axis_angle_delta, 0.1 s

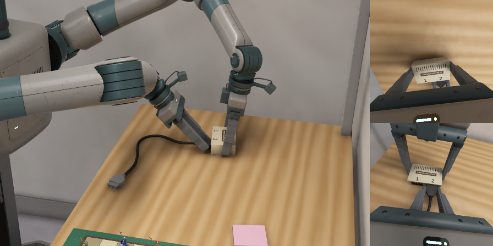R 546 240 23, 63 20 -75, 30 -95 0, 35. L 600 284 21, -15 -5 -99, 30 -95 0, 110. Camera 1083 -1206 912, -34 81 -47, 92 39 1

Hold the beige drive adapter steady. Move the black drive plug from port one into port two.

right position: -0.8 -0.3 0.0; rotation: 0.38 -0.92 0.00 0.5; gripper: 0.0
left position: -0.5 -0.2 -0.1; rotation: -0.36 0.69 -0.63 1.1; gripper: 9.9
